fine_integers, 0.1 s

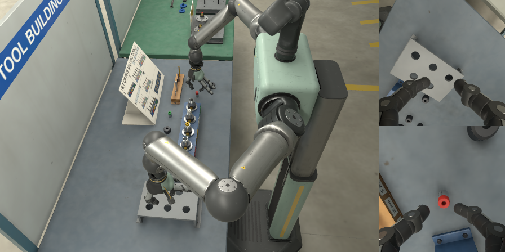R 405 -507 66, 1 0 -100, -97 24 -1, 32, tips 0 -26 145, 23 101 131, 0 24 147, -23 101 131. L 453 349 315, 1 0 -100, 85 52 1, 32, tips 0 26 145, 23 -103 129, 0 -24 146, -23 -102 129. Base. Camera 259 891 1346, 9 -65 -75, -99 -9 -5
40499,-50696,6579,-19282,24697,-79,3244,0,-2593,14482,2303,10073,13089,0,2420,14672,-2303,10061,13100,45260,34916,31544,15322,27335,44,3177,0,2585,14502,2303,-10294,12869,0,-2362,14643,-2303,-10223,12935,0,0,0

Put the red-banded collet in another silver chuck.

40259,-50423,5189,-19336,24765,-20,3256,0,-2656,14470,2303,10372,12792,0,2412,14678,-2303,10358,12804,45251,34922,31545,15316,27324,27,3232,0,2578,14498,2303,-10326,12821,0,-2373,14637,-2303,-10220,12939,3,18,3
